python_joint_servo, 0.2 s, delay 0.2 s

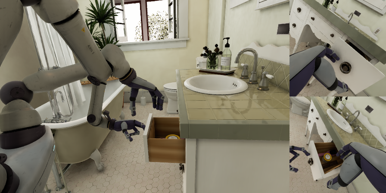R joints -30 37 122 -106 27 111, 512 31 252, 1 -1 -100, 98 21 1, 88, tips 17 -1 137, 27 103 138, 6 104 138, -17 104 134. L joints 24 67 131 -43 -80 46, 504 167 56, 36 -88 -32, -92 -38 1, 85, tips 16 0 137, 27 -100 138, 5 -103 138, -11 -31 88. Camera 345 -586 527, 25 91 -33, 95 -29 -7
right.servo_j([-0.519, 0.646, 2.123, -1.841, 0.469, 1.937])
right.gripper.move(0.088)
right.move_thumb(0.017, -0.001, 0.137)
right.move_index(0.027, 0.103, 0.138)
right.move_middle(0.006, 0.104, 0.138)
right.move_ring(-0.017, 0.104, 0.134)
left.servo_j([0.415, 1.177, 2.293, -0.742, -1.391, 0.805])
left.gripper.move(0.085)
left.move_thumb(0.016, 0.000, 0.137)
left.move_index(0.027, -0.100, 0.138)
left.move_middle(0.005, -0.103, 0.138)
left.move_ring(-0.011, -0.031, 0.088)

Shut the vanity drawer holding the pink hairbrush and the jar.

right.servo_j([-0.463, 0.475, 2.262, -1.829, 0.440, 1.866])
right.move_middle(0.005, 0.105, 0.138)
right.move_ring(-0.016, 0.104, 0.134)
left.servo_j([0.168, 1.222, 2.163, -0.383, -1.392, 0.891])
left.gripper.move(0.089)
left.move_index(0.028, -0.108, 0.137)
left.move_ring(-0.011, -0.031, 0.087)
